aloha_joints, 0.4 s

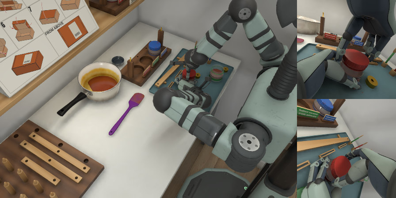R joints 143 -9 27 121 51 -23 81, 423 -209 68, -2 -2 -100, 26 -97 1, 76, tips 13 -5 104, 20 83 105, 5 84 105, -9 35 51. L joints 92 -6 53 106 -3 71 15, 426 -204 26, 23 -89 -40, -97 -25 -1, 72, tips 10 6 104, 20 -79 107, 6 -78 106, -9 -36 46. Torso joints 697. Base. Camera 116 724 971, 32 -57 -76, -85 -52 3
[1.603, -0.107, 0.921, 1.857, -0.051, 1.237, 0.257, 0.90, 0.010, 0.006, 0.104, 0.020, -0.079, 0.107, 0.006, -0.078, 0.106, -0.009, -0.036, 0.046, 2.504, -0.149, 0.463, 2.116, 0.889, -0.402, 1.412, 0.94, 0.013, -0.005, 0.104, 0.020, 0.083, 0.105, 0.005, 0.084, 0.105, -0.009, 0.035, 0.051, 0.697, 0.000, 0.000, 0.000]

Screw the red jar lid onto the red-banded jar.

[1.602, -0.106, 0.923, 1.857, -0.048, 1.236, 0.256, 0.88, 0.010, 0.005, 0.104, 0.020, -0.080, 0.107, 0.006, -0.079, 0.106, -0.009, -0.036, 0.046, 2.618, 0.047, 0.366, 2.418, 0.654, 0.260, 0.682, 0.89, 0.013, -0.003, 0.104, 0.019, 0.081, 0.105, 0.005, 0.082, 0.105, -0.009, 0.034, 0.055, 0.697, 0.000, 0.000, 0.000]
